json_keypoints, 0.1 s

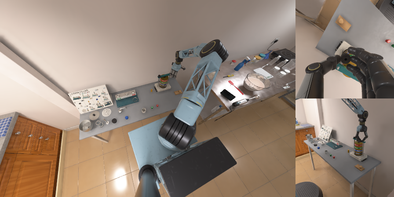R 710 -486 300, 0 0 -100, -48 88 0, 26, tips 0 -23 175, 30 16 176, 0 27 179, -30 16 176. Camera 3 177 1202, 48 -20 -85, -39 -92 0
{"arm": {"points": [709.7, -486.7, 419.8, 720.7, -506.6, 299.8, 698.7, -466.3, 299.9], "thumb": [0.0, -22.6, 174.7], "index": [30.3, 16.5, 176.5], "middle": [0.0, 26.5, 179.0], "ring": [-30.3, 16.5, 176.5]}}

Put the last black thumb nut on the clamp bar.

{"arm": {"points": [751.3, -474.7, 431.3, 761.6, -486.7, 311.3, 742.0, -462.6, 311.2], "thumb": [0.0, -16.2, 172.3], "index": [30.3, 16.3, 176.6], "middle": [0.0, 14.5, 175.6], "ring": [-30.3, 16.4, 176.6]}}
